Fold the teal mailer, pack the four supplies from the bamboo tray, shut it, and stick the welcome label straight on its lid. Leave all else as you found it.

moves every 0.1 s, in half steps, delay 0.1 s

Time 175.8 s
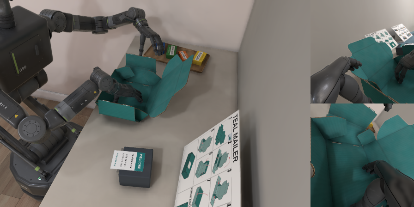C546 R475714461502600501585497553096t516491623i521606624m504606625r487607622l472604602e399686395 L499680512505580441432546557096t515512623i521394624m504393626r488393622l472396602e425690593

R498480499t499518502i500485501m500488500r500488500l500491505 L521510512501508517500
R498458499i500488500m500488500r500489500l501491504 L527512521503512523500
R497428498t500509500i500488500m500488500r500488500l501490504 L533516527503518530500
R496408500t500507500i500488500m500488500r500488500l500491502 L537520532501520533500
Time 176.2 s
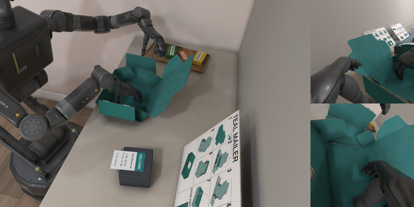C546 R475710461500600500585500553068t515508625i521588625m504594625r488593622l472594607e401683395 L503682515491581442431537562096t515512623i521394624m504393626r488393622l472396602e431686590

R489402503501504498500t500506500i500488500m500488500r500488500l500489501 L542524532502520536500
R482408503501510494500t500508500i500490500m500488500r500488500l500489500e513454494 L541528529502518536500
R469424505503518490500t500508500i500495500m500488500r500489500l500489500e504468486 L535532519499514537500
R459444506504524489500t500501500m500499500r500494500l500494500 L530540509496510537500
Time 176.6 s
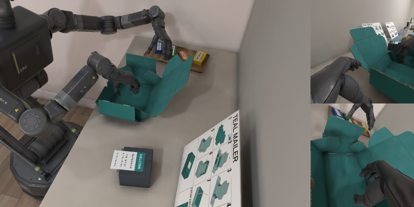C546 R473692461503600500587498549045t515517625i521574625m504579625r488578622l473580609e403674393 L510687521465576445433520571096t515512623i521394624m504393626r488393622l472396602e443683580

R450466510507530485500t501508498i500494499m500498499r500496500l500496500 L523550497494502538500
R443478513506534483500t500502500i500499500m500497500r500499500 L517554487492498537500
R438486514507536481500t500505499i500498500m500496500 L510556483491494534500
R438490514507536481500t500499500i500502500m500499500 L509548482491494530500
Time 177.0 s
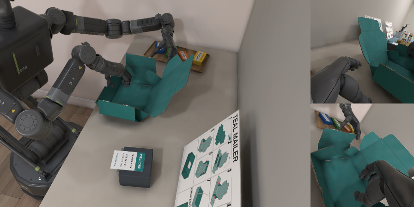C546 R464686463513599503594487530035t515523624i521570625m504574625r488573622l472575609e401676391 L514697520446561443431506572096t515512623i521394624m504393626r488393622l472396602e449685570

R438498514510534480500t500499500i500501500m500499500 L505538487494494522500
R440508515513532482500 L502524489496496514500
R441520516520526482500 L499512495498498508500
R443532517525522482500m500499500
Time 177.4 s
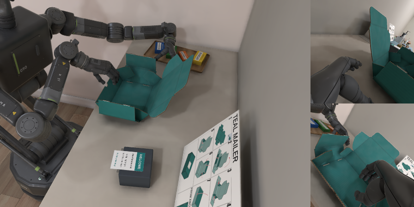C546 R453686466527596505596473507035t515522624i521572625m504573625r488573622l472574609e399682393 L515703517440551438428499569096t515512623i521394624m504393626r488393622l472396602e451686566

R449538516526516483500 L498498499
R457538514524514484500e466556498
R468530511519508488500e473542498
R477518507512506491500e482528499
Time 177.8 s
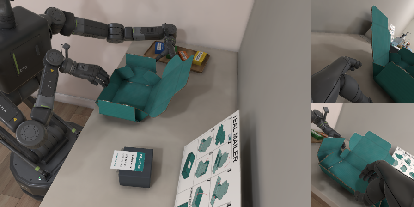C546 R445693470540590517592462491035t515522624i521572625m504572625r488573622l472574609e393693392 L515704517439550438428499569096t515512623i521394624m504393626r488393622l472396602e451686566

R486508503 L498498499
hold
hold
R498500499
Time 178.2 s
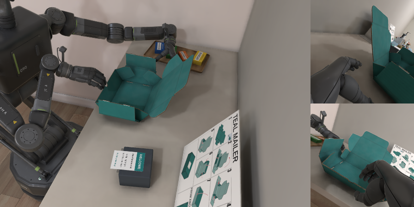C546 R443695471542588520591460488035t515522624i521572625m504572625r488573622l472574609e392695392 L516704517439550438428499569096t515512623i521394624m504393626r488393622l472396602e451686566

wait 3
L496496500
hold
L496494500
L496496500
hold
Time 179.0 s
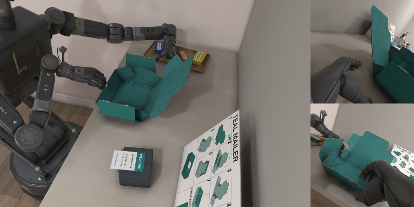C546 R443695471542589520591460488035t515522624i521572625m504572625r488573622l472574609e392695392 L515703517439550438428499569096t515512623i521394624m504393626r488393622l472396602e451686566

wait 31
R498498499r500499500
R501502498t500504500i500495500m500495500r500495500l500495500 L497496498
R507510497 L496498495
R513520494501500503500t500504500m500495500r500495500l500495500 L496498491
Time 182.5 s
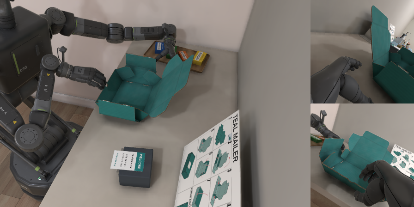C546 R443695471542589520591460488031t515523624i521569625m504570625r488570622l472572609e391696392 L515704517439550438428499569096t515512623i521394624m504393626r488393622l472396602e451686566

R520528493t500504500i500495500m500495500r500495500l500495500 L494500487
R523534493501500503500i500495500m500495500r500495500l500495500 L494500487
R523534493501500503500t500504500i500495500m500495500r500495500l500495500 L492502486
R517528494t500504500i500495500m500495500r500494500l500495500 L494500487
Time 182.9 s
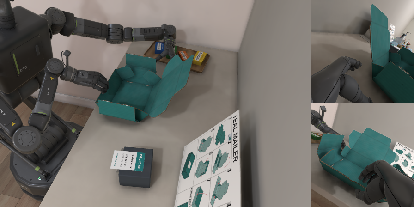C546 R447701470540589520591462488021t515528624i521563625m504563625r488564622l472566609e389698391 L515704515439550438428499569096t515512623i521394624m504393626r488393622l472396602e450688566

R515520495t500504500i500495500m500495500r500495500l500495500 L492500486
R507512497t500504500i500495500m500495500r500494500l500495500 L494500487499498497500
R501504498t500504500i500495500m500495500r500494500l500494500 L494502487
Rt500504500i500495500m500495500r500494500l500494500 L494502487
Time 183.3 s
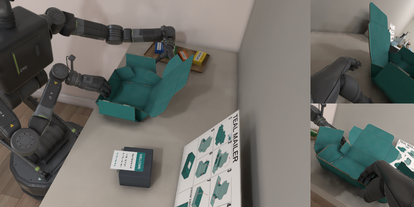C546 R450705469540590520592462488010t515532624i521558625m504557625r488557622l472560609e387699390 L514705512440550438428500569096t515512623i521394624m504393626r488393622l472396602e449689567

Rt500504500i500495500m500495500r500495500l500494500 L495500485
R498498499t500504500i500495500m500495500 L493500484
Rt500504500i500500499 L493500484
Rt500501500i500498500m500499500r500498500l501498500 L494500487
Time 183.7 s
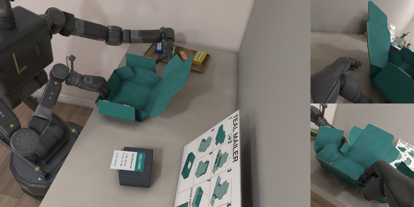C546 R450705469540589520592462488002t515536625i521553626m504552626r488552622l472553609e387699390 L513706510440550437428500569096t515512623i521394624m504393626r488393622l472396602e449691566

Rt501511496i499493497m500497498r500495500l501496500 L494500487
Rt502521491i499487495m500495496 L495500490
Rt503528487i498484492m501492495r501495498 L495500492
Ri499486493m501493496r501494497
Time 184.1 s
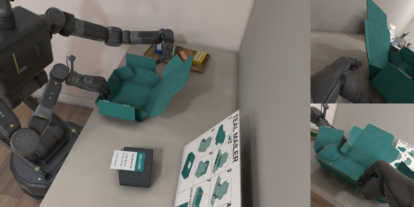C546 R450705469540589520592462488000t516538624i521551625m504551625r487549623l473550609e387699390 L512706508440550437428500569096t515512623i521394624m504393626r488393622l472396602e448692566

Ri499485494
hold
R498498499502500501500m500493497
Ri502485493
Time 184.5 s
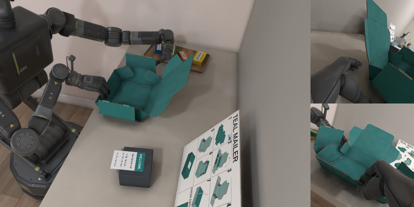C546 R450705469540589520592462488000t515538624i517551625m504551625r487549622l473549609e387699390 L512706508440550437428500569096t515512623i521394624m504393626r488393622l472396602e448692566

hold
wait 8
Rt502526488m501494497r502493497
hold
L495496492
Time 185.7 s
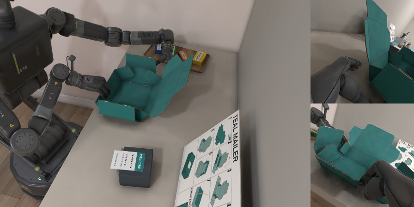C546 R450705469539590521592462488000t515538624i517551625m504551625r487549622l473549609e387699390 L512706508440550437428500569096t515512623i521394624m504393626r488393622l472396602e448692566

L494496487
L490498478
L488498469
R498498499501500503500 L485496467500498500500
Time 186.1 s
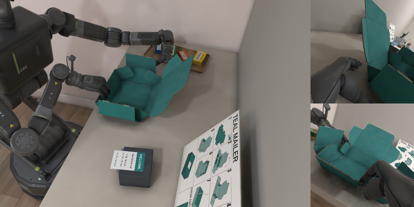C546 R450705469539590521592462488000t515538624i517551625m505551625r487549623l473549609e387699390 L511706504440550437428500569096t515512623i521394624m504393626r488393622l472396602e448693565

R501496498500500507500 L480492474500496500500
R509494496502500515500e519480504 L473488486500490500500e474510531
R517492494503502525500 L467484497501486503500
R520490493505502531500 L462482501501484505500
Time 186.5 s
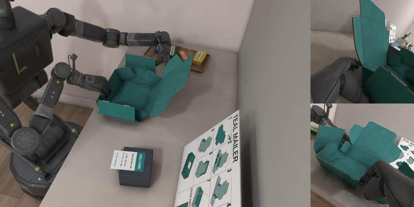C546 R452704469531593522595471488000t515538624i517551625m505551625r487549622l473549609e390696391 L507705501444550434424499565096t515512623i521394624m504393626r488393622l472396602e443695571

R520492493505500531500 L462484498502484508500
R520494493504500528500 L460486492504486512500t501500500
R517494494503500525500 L459488487507488516500
R517496494503502523500t501526488i502484493 L464484486509492517500i500502501
